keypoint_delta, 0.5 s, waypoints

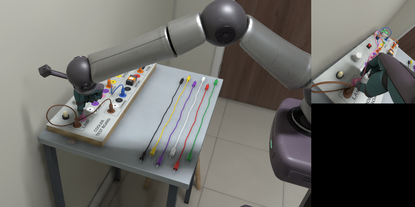R -184 642 791, -14 99 1, 7 0 100, 6, tips 15 31 124, 15 62 125, 6 44 75, -10 40 66, -21 39 60. Base. Camera 1534, 4 61 79, 100 -7 0

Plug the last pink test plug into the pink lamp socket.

R500500501500500506499500494t500508500i500495500m500500499r500500499l500500500 B500500500
